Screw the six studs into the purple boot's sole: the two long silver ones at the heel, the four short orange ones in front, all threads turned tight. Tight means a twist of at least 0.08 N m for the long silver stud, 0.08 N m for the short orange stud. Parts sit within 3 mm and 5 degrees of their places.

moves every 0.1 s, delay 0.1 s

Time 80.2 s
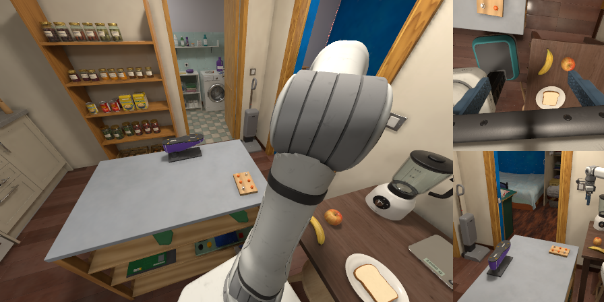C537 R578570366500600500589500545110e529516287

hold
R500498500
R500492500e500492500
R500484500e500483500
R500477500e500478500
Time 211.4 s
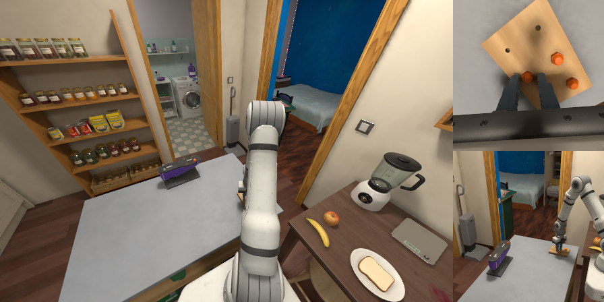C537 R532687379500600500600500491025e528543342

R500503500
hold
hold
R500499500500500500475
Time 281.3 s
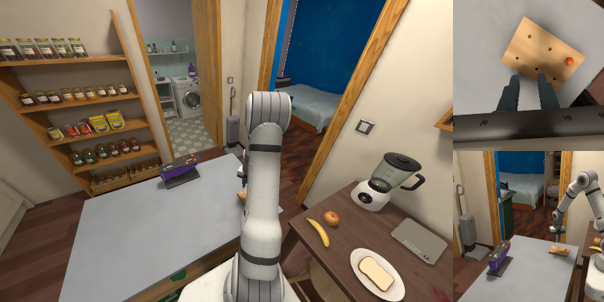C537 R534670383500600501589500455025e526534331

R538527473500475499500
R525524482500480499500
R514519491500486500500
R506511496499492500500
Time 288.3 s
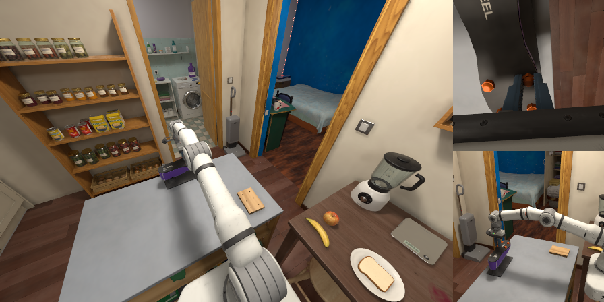C537 R431658439500600501469500595015e474588357

R500501500500561500500
R500501500500562500500
R500501500500562500500
R500501500500561499500
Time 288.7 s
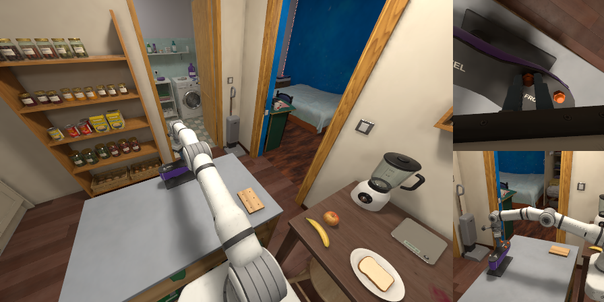C537 R431659439500600500555500584015e474588357

R500501501500561499500
R500501501500561500500
R500501501500561500500
R500501501500562500500
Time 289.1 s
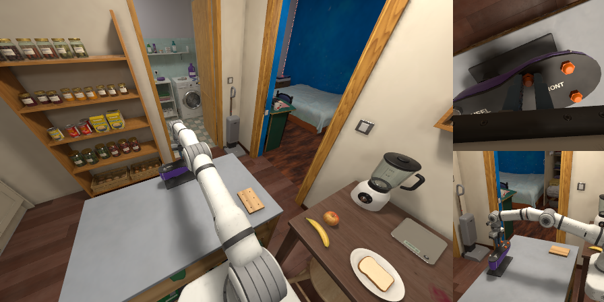C537 R431659439500600500600500509015e474589358

R501501501500562499500
R501501501500561499500
R501501500501561499500
R501501500501562499500
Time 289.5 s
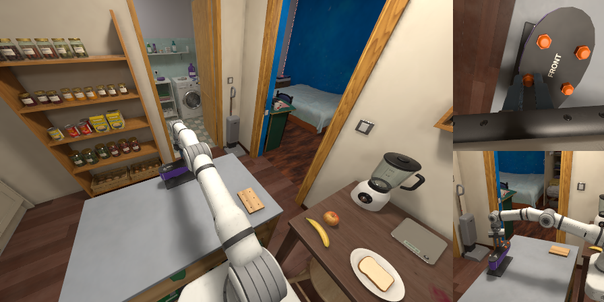C537 R431659439500600499569500428015e474589358

R501501500500562499500
R501501500500561500500
R501501500500561500500
R501501500500558499500
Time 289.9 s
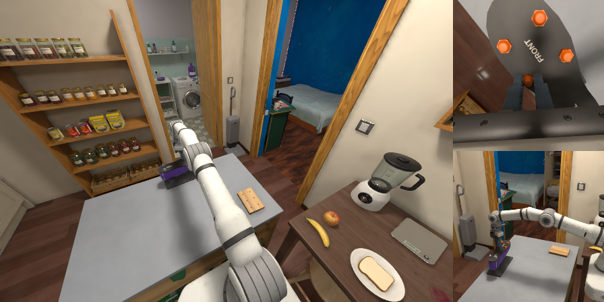C537 R431659439499600500487500401015e475588357

R501501500500541499500
R501501500500521499510
R501500499500508500500
hold
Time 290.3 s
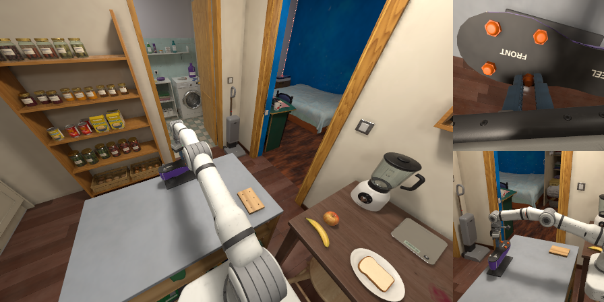C537 R431659439499600500432500426017e475588358

R500498500
R500500500500496500500
R500500500500476500500
R500499500500454500500
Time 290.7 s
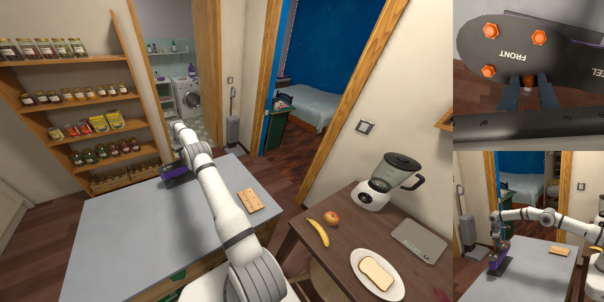C537 R431659439499600500432499426025e475587357

R500499500500442500500
R500500500500440500500
R500500499500441500500
R500500499500441500500
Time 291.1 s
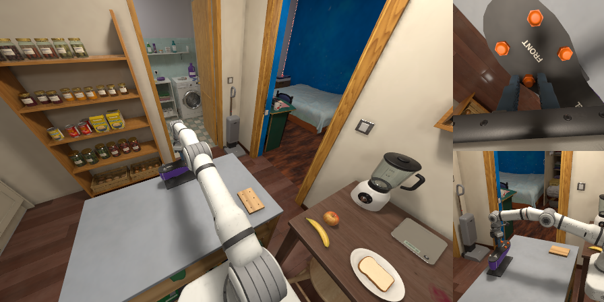C537 R431659439500600500502500400025e475588357

R500500500500440500500
R500500500499440500500
R501500499499441500500
R501500499500441500500
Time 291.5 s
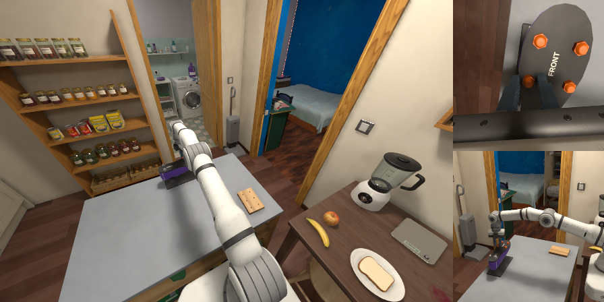C537 R431659439500600500578500437025e474589357

R500499500500440501500
R500499500499440500500
R500500500500441500500
R500500500500441500500
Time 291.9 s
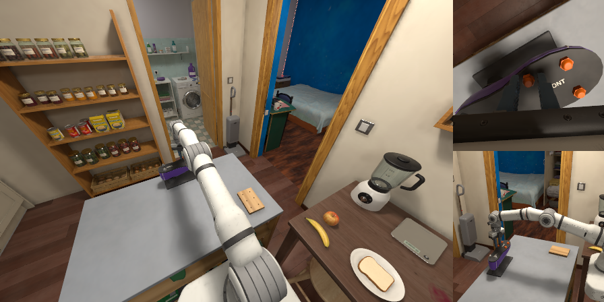C537 R431659439501600500598500519025e474589358

R500499499500440500500
R500500500500440500500
R500500500500440500500
R500499500500441501500
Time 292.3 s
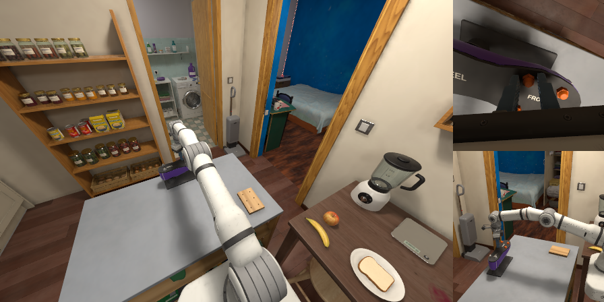C537 R431659439501600500549499587025e474588357

R500499500500441501500
R500499500500441500500
R500500500500440500500
R500500500500440500500
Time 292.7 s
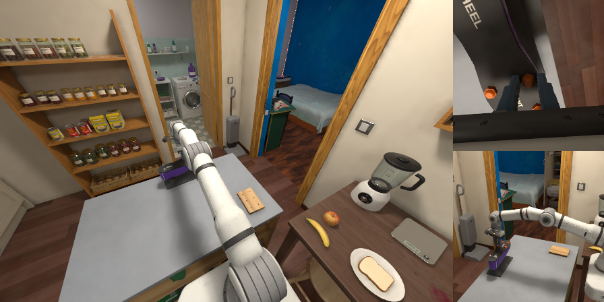C537 R431659439500600501465499594025e474587357

R501500500500441500500
R500499500500445500475
R500499500500464500500
hold
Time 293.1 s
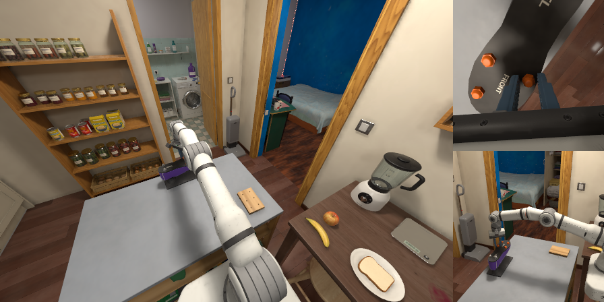C537 R431659439500600500406500535024e474588357

hold
hold
hold
R500500499500525500500
R500500499500550500500
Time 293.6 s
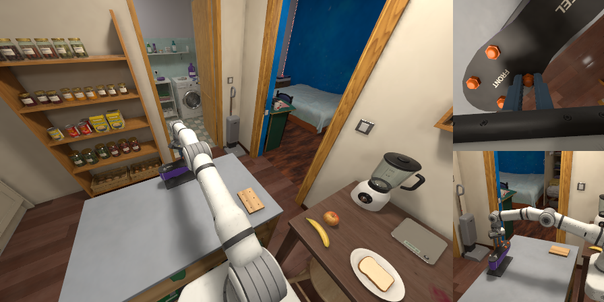C537 R431659439500600500403500524015e474588357

R500500500500560500500
R500500500500561500500
R500500500500561500500
R500500500500561500500
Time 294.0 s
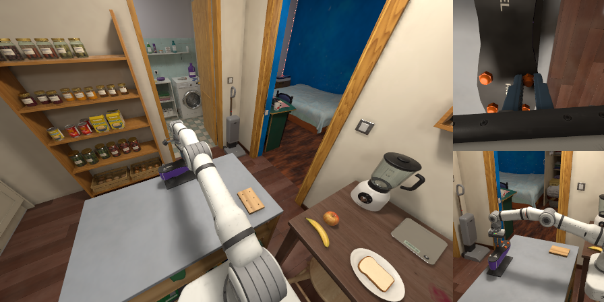C537 R431659439500600500449500586015e474588357

R500500500500561499500
R500500500500562499500
R500500500500562500500
R500500500500561500500
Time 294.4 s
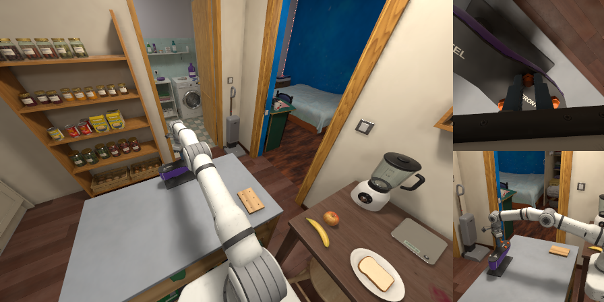C537 R431659439500600500536500593015e474588357

R500500500500561499500
R500500500500561499500
R500500500501561499500
R500500500501562499500
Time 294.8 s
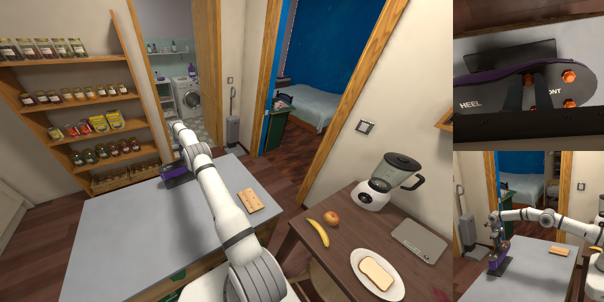C537 R431659439500600499595500531015e474589358

R500500500500562500500
R501500500500561500500
R501500500500561499500
R501500500500561499500
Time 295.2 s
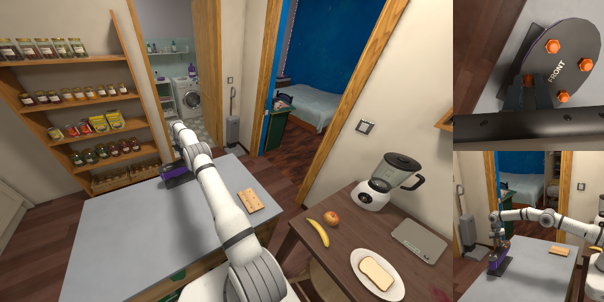C537 R431659439500600499583500445015e474588358

R501500500500561499500
R501500500500562499500
R501500500500562499500
R501500500501560499500
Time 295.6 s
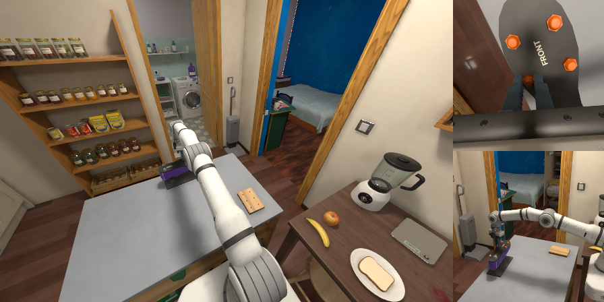C537 R431659439500600499508499400015e474589358

R501500500501554499500
R501500500500545499500
R501500500500531500500
R501500500500518500510
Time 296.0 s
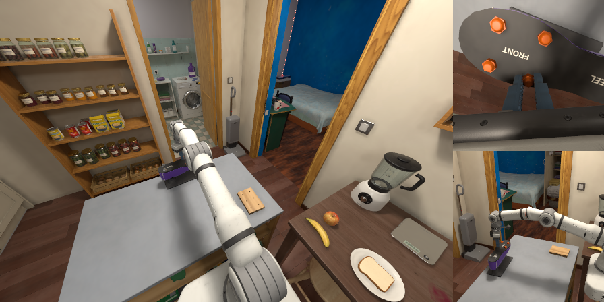C537 R431659439499600500435499424015e475588357

hold
hold
hold
R499499499500496500500
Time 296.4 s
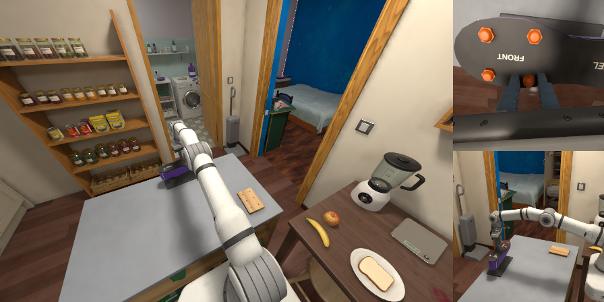C537 R431659439499600500424499435025e475588357

R500499499500476500500
R500499500500454500500
R500500500500443500500
R500500500500441500500
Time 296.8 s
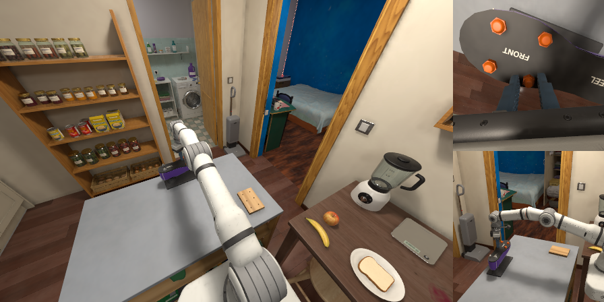C537 R431659439500600500450500413025e475588358

R500500499500440500500
R500500499500440501500
R500500499499441501500
R500499500500441500500
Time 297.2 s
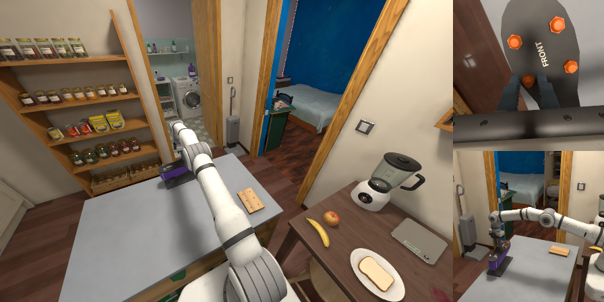C537 R431659439500600500534500406025e474588357

R500500500500440500500
R500500499500440500500
R501500500500441500500
R501499500500441500500
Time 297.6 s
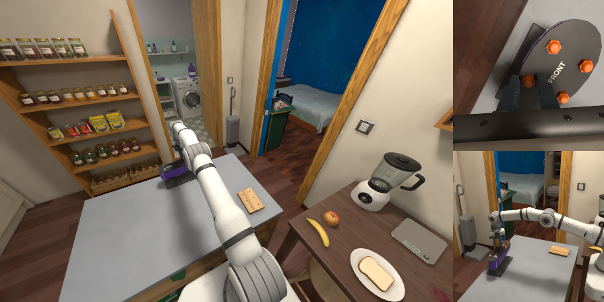C537 R431659439500600500594500466025e474588357

R500499500500440500500
R500499500499440500500
R500500500499440500500
R500501500500441500500
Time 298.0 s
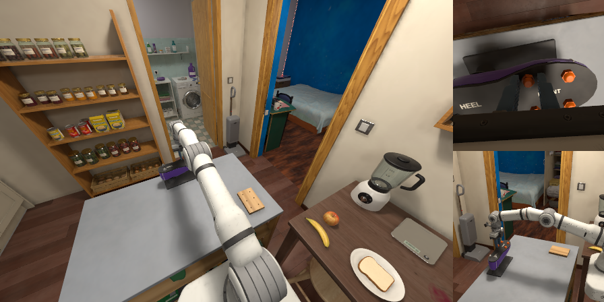C537 R431659439501600500587500550025e474589358

R500500500500441501500
R500499499500440501500
R500499500500440500500
R500499500500441500500
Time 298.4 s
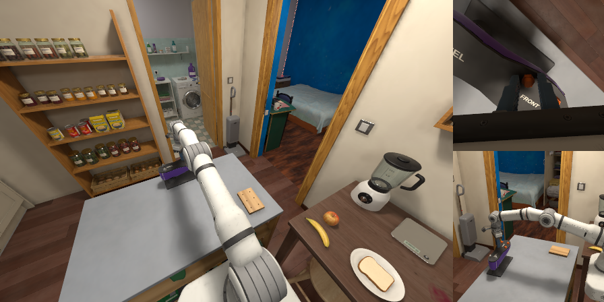C537 R431659439500600500517500598025e474588357

R500500500500441500500
R501500500500440500500
R500499500500440501500
R500499499500445501475
